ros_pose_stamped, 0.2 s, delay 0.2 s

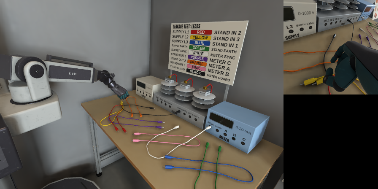R 629 45 68, 34 19 -92, 33 -94 -7, 3, tips 17 32 104, 18 63 105, 6 36 87, -9 32 78, -18 32 70. Base. Camera -107 -806 557, 69 62 -38, 67 -74 1
pose: {position: {x: 0.6292, y: 0.0453, z: 0.0679}, orientation: {x: -0.968, y: -0.156, z: -0.187, w: 0.066}}
gripper: {position: 0.0027}
thumb: {thumb_x: 0.0173, thumb_y: 0.0321, thumb_z: 0.1036}
index: {index_x: 0.0183, index_y: 0.0634, index_z: 0.1052}
middle: {middle_x: 0.0064, middle_y: 0.0363, middle_z: 0.0870}
ring: {ring_x: -0.0087, ring_y: 0.0315, ring_z: 0.0784}
little: {little_x: -0.0181, little_y: 0.0322, little_z: 0.0702}
base: {forward: 0.0000, left: 0.0000, turn_left: 0.000}

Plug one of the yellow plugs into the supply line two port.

pose: {position: {x: 0.6379, y: 0.0667, z: 0.0520}, orientation: {x: -0.937, y: -0.288, z: -0.176, w: 0.088}}
gripper: {position: 0.0026}
index: {index_x: 0.0183, index_y: 0.0632, index_z: 0.1052}
middle: {middle_x: 0.0064, middle_y: 0.0364, middle_z: 0.0870}
ring: {ring_x: -0.0084, ring_y: 0.0314, ring_z: 0.0778}
little: {little_x: -0.0183, little_y: 0.0319, little_z: 0.0708}
base: {forward: -0.0002, left: 0.0001, turn_left: 0.000}
